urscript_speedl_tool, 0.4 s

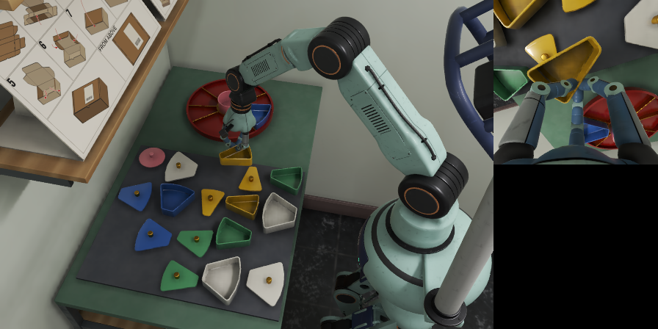R -31 1066 966, -8 99 -10, -50 5 87, 1, tips 0 -5 143, 7 8 143, -7 8 143. Base. Camera 1177, 0 77 64, 100 0 0

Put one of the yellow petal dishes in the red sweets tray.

speedl(in_tool([0.000, 0.000, 0.000, 0.00, 0.00, 0.00]), a=5)
rq_move(255)
set_thumb([0.000, 0.000, 0.000])
set_index([0.000, 0.000, 0.000])
set_middle([0.000, 0.000, 0.000])
set_base([-0.003, -0.109, 0.000])
